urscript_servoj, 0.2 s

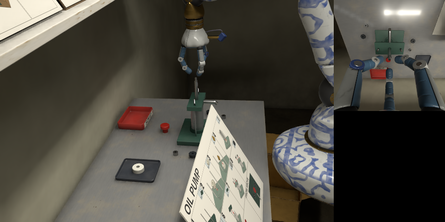R joints 0 17 -5 87 2 76 -77, 513 -29 263, 0 0 -100, 31 95 0, 30, tips 0 -23 147, 20 11 147, -20 12 147. Torso joints 506. Base. Camera 116 1060 721, 38 -80 -47, -92 -40 -8
servoj([-0.0060, 0.2917, -0.0901, 1.5271, 0.0284, 1.3238, -1.3382])
rq_move(201)
set_thumb([0.000, -0.023, 0.147])
set_index([0.020, 0.011, 0.147])
set_middle([-0.020, 0.012, 0.147])
set_torso([0.506])
set_base([0.000, 0.000, 0.0000])

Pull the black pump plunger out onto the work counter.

servoj([-0.0071, 0.2939, -0.0891, 1.5388, 0.0291, 1.3075, -1.3362])
rq_move(200)
set_index([0.020, 0.011, 0.146])
set_base([0.000, 0.000, 0.0004])
